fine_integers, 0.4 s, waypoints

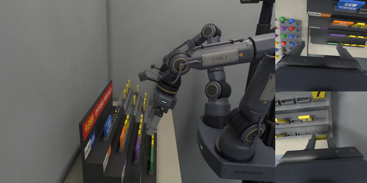R 402 -463 125, 34 0 -94, 0 -100 0, 35. L 424 332 274, 34 0 -94, 0 -100 0, 107. Base. Camera 421 1008 620, 7 -94 -33, -100 -8 2
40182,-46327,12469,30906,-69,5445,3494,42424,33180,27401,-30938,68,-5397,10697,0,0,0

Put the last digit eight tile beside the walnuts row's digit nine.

39108,-41377,19117,30931,-58,5415,2708,42417,33194,27397,-30944,68,-5404,10697,-11,-16,2
